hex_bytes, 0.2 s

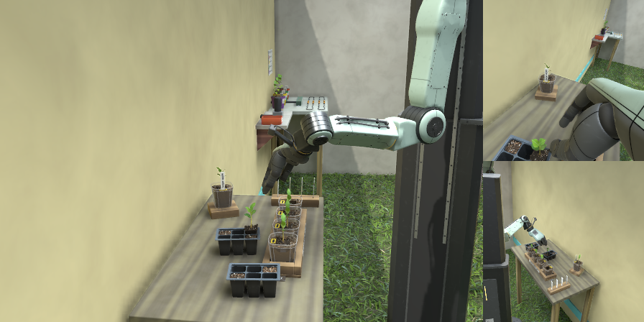R 58 434 1271, -48 88 2, 3 -1 100, 13, tips 20 34 149, 20 79 150, 8 53 89, -13 48 79. Base. Camera 633, -1 27 96, 100 3 0

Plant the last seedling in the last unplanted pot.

81B7F386F7C6800887E2D800800800800800800800800800800800800800800800
